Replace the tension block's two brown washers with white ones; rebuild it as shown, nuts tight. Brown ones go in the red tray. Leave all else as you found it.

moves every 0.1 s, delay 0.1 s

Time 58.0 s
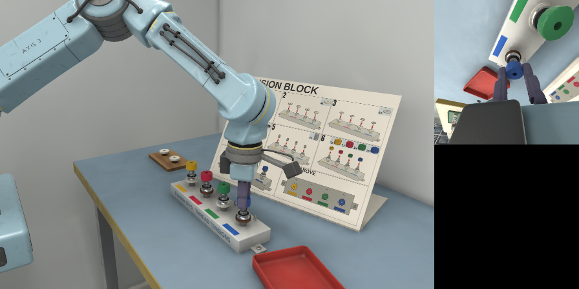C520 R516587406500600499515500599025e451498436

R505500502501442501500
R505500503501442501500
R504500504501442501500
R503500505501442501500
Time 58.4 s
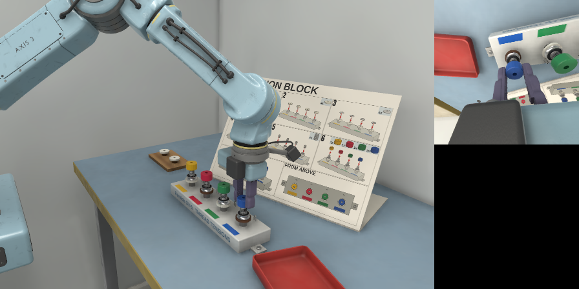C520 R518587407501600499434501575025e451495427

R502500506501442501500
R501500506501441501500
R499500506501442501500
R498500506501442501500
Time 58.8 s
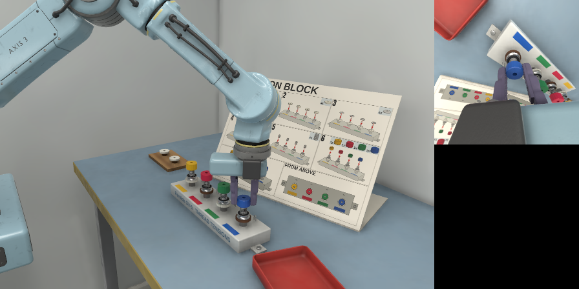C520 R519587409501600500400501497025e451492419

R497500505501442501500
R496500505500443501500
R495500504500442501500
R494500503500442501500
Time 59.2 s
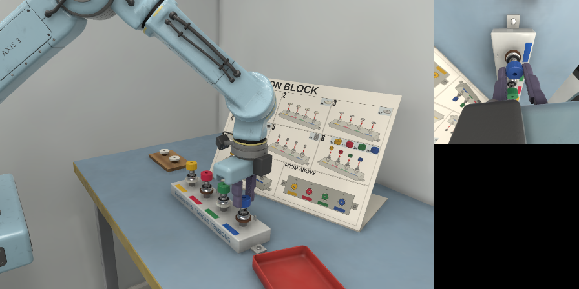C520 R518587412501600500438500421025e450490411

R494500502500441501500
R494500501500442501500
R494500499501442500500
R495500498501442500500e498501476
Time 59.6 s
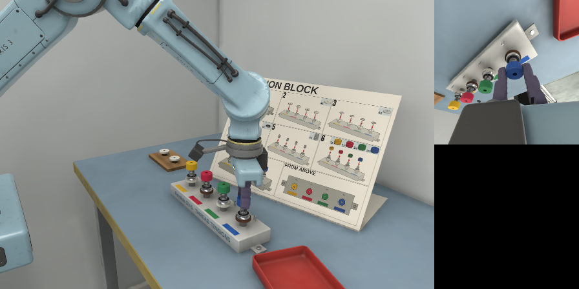C520 R515587412500600500521500402025e449489403

R496500497501443500500e499502475
R496500497501445501500e499503477
R497500496501445501500
R498500496501444501500
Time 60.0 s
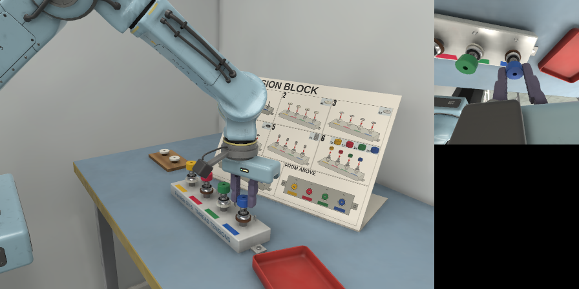C520 R513587410501600499587499452025e448489394

R500500496501446501500
R501500496501446501500
R502500497501446501500
R502500497501447501500
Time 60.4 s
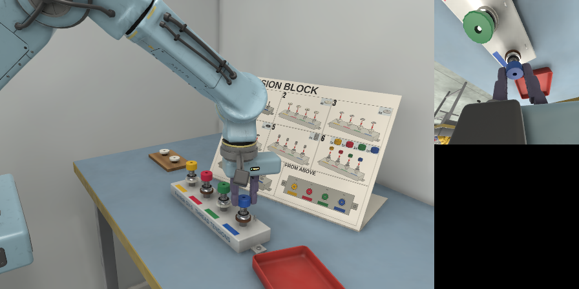C520 R513587408501600499595499531025e448491385

R503500498501453501500e503512480
R502500499501466501500
R501500500501480501511
R500500501501491501500
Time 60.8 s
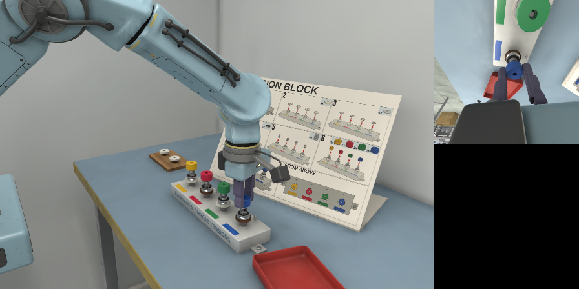C520 R514587406501600499555500584025e449495378

hold
hold
hold
hold
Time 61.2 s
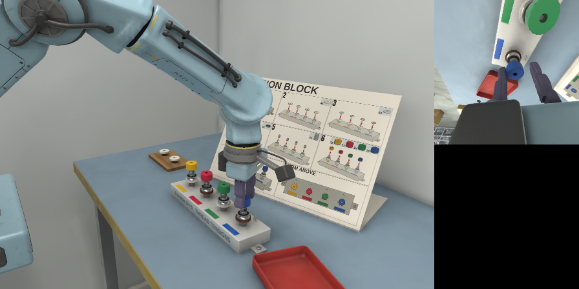C520 R514587406501600500548500588036e449496377

R497500500500513501500
R495500499500527501500
R494500501500539500500
R495501503500547500500
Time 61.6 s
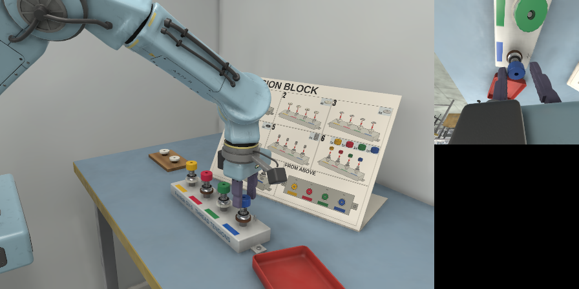C520 R513587406500600500569500572036e449495379

R496500506499550500500
R497500508499552500500
R499500509500553500500e500494517
R501500508500554500500e501496516
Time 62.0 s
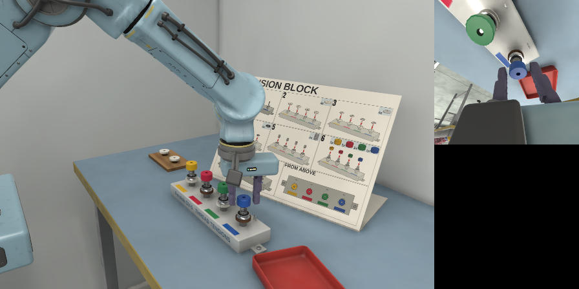C520 R511587409500600500600500505036e448491386

R503500507499556500500
R504500508499555500500
R505500507500555500500
R507500505500556501500
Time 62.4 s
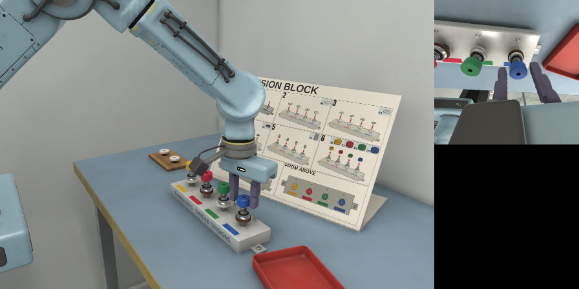C520 R513587412500600500571500429036e448489394

R508500504499558501500
R509501502499559500500
R509500499499558500500
R509500497500558500500e504505515
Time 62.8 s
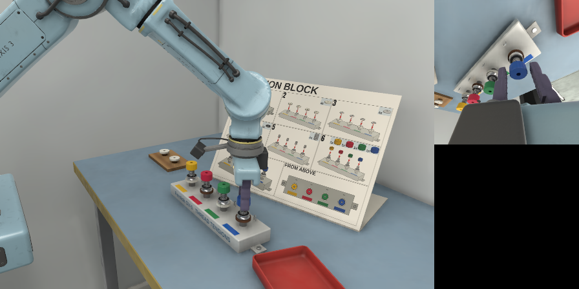C520 R516587413500600500491500400036e450490404

R508500497500557500500e504505514
R506500495499557500500e503505516
R505500493499558500500
R504501492500558500500
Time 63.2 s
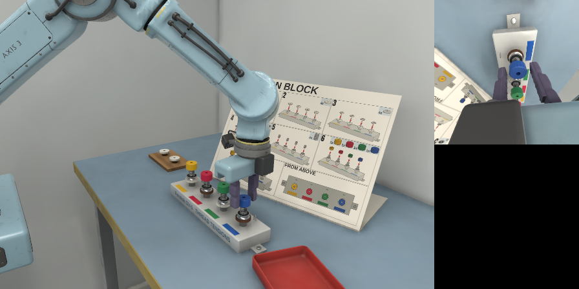C520 R519587412500600500418500443036e451492411

R503500491500558500500
R500500491500558500500
R498500491499558500500
R496500492499559501500
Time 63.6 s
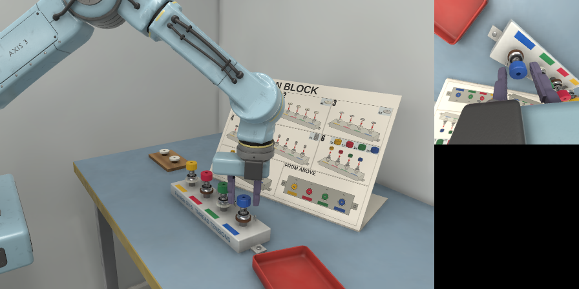C520 R520587408500600500404500526036e452493418

R495500494500558500500
R493500494500558499500
R492500495500558500500e498502518
R491500498499558500500e498504520
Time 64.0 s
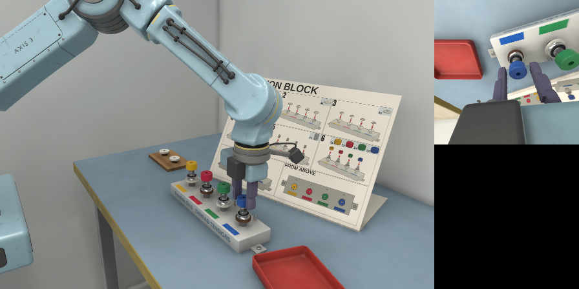C520 R518587405500600500459500591036e451495427

R491500499499558500500
R491500502500558500500
R493500503500552500500
R497500505499537500500e500516527
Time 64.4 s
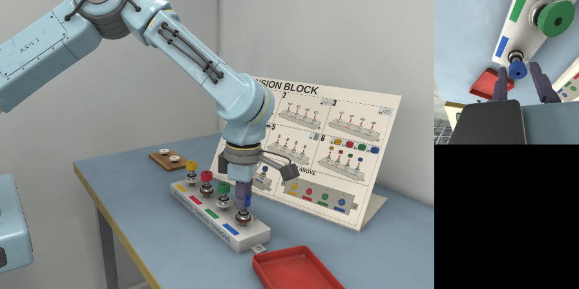C520 R514587405500600501543500590036e450498436

R500500505499522500464e501517525
R501500503500509500500e501510513
hold
R500500500
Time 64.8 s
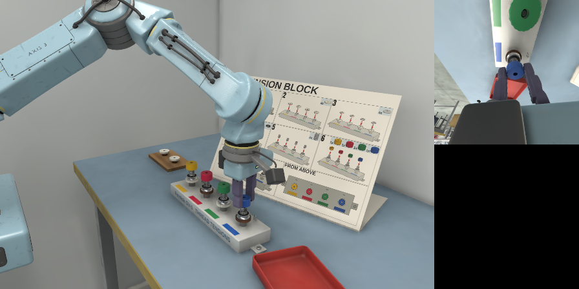C520 R514587407500600500567500574027e450503445

hold
hold
hold
hold
R501500499500488500500e501504503
